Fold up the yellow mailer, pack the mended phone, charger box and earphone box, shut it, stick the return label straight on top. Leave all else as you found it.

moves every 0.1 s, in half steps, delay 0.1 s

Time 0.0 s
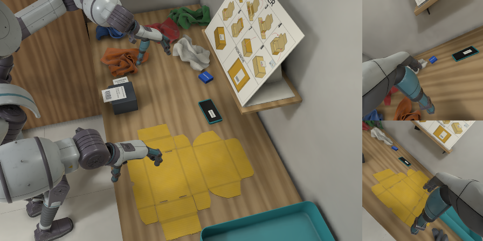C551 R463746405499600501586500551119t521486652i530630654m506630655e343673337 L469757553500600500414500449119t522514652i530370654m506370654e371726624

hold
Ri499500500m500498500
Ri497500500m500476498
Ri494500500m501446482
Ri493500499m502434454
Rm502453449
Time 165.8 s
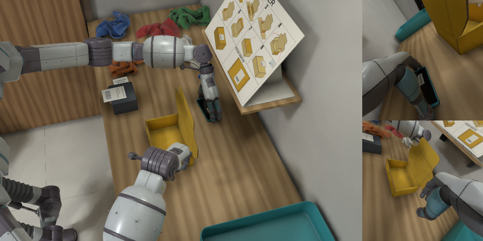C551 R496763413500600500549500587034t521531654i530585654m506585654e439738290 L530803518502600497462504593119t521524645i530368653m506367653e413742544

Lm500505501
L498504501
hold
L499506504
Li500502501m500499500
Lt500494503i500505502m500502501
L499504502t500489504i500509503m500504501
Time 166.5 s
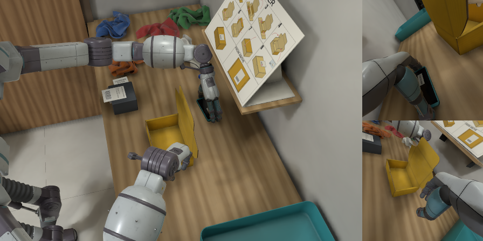C551 R496763413500600500549500587034t521531654i530585654m506585654e439738290 L530803518502600497462503592119t521524645i530369653m506367653e413742544

Lt500487504i500511503m500506501
Lm500506501
Li500512504m500507501
Lt500492502
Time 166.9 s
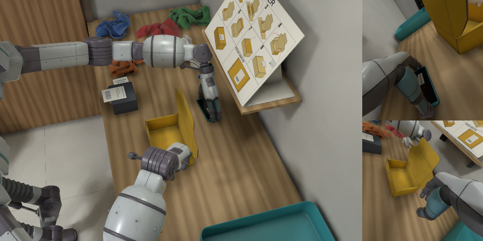C551 R496763413500600500549500587034t521531654i530585654m506585654e439738290 L530803519501600498462502592119t521520648i530368653m506367653e413741544

hold
L500504500
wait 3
L500506500498500499500t499494501i499511503m500505501
L500508500496498499500t499496501i500509503m500504501
L500508500494498498500t499498500i500508503
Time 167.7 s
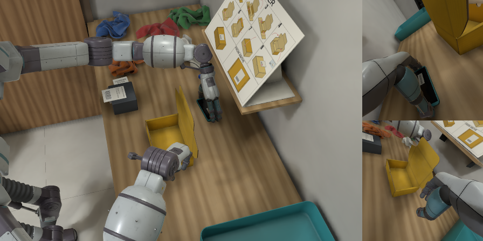C551 R496763413500600500549500587034t521531654i530585654m506585654e439738290 L530803518501600498462503592119t522521648i530369653m506367653e413741544

L499508502t499499500i500507503m500503501
L499510502i500506502
Lt500498500m500502500
Li499505502m500501500
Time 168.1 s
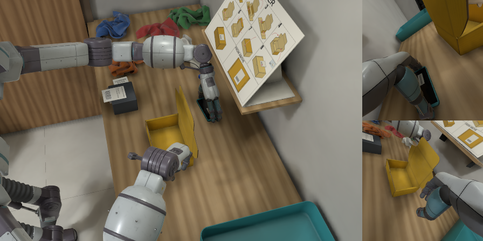C551 R496763413500600500549500587034t521531654i530585654m506585654e439738289 L530803518502600496461504592119t521523647i530369653m506368654e412742544

Lm500502500
hold
Lt500492503i500507503m500504501
Lt500488504i500510503m500505501
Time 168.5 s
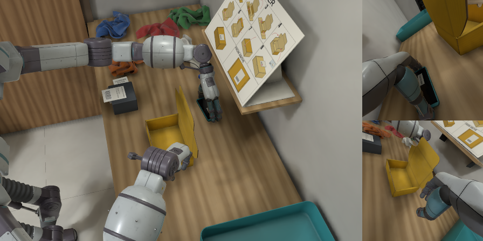C551 R496763413500600500549500587034t521531654i530585654m506585654e439738290 L530803518502600496461505592119t521524646i530370654m506369654e412742544

hold
Li499511503
Li499513504m500506501
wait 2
L500504500
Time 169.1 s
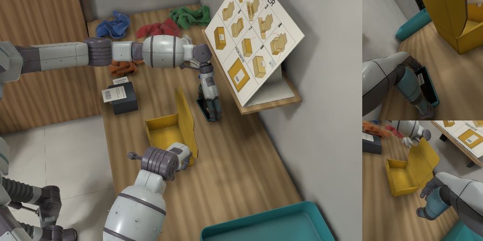C551 R496763413500600500549500587034t521531654i530585654m506585654e439738290 L530803519502600496461504592119t521521648i530369653m506368654e412742544

L500498500
L501492498
L500488500
L498490499t499496501i500509503
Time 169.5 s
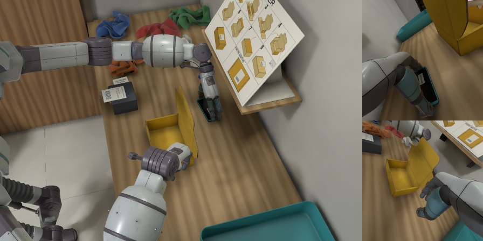C551 R496763413500600500549500587034t521531654i530585654m506585654e439738290 L530801518502600495461505592119t522516649i529375655m506371654e412742544

L498492499t500493502i500505501m500505501
L500494500t500497502i500501500m500502501
Lt500496501m500501500
Lt500497501i500497499m500501500
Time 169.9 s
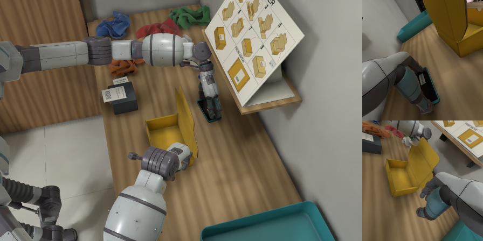C551 R496763413500600500549500587034t521531654i530585654m506585654e439738290 L530800518502600495461505592110t521511651i529385658m506375655e412741545

Lt500496501i500498499
Lt500496501i500499499m500502500
L500500500t500491503i501505498m500510499
Lt500488504i501505497m500510499
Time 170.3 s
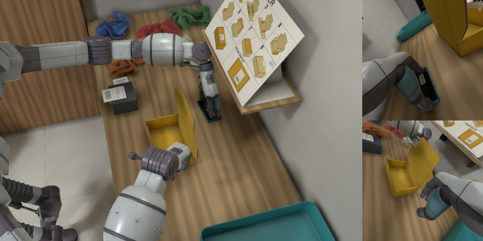C551 R496763413500600500549500587034t521531654i530585654m506585654e439738290 L529799518502600496461505592103t521507652i529389658m506377655e412741545

Lt500488504i500505497m500508500
Lt500489502i500503498m500505500
Lt500490501i500503500m500504500
Lt501492500i500503500m500504500
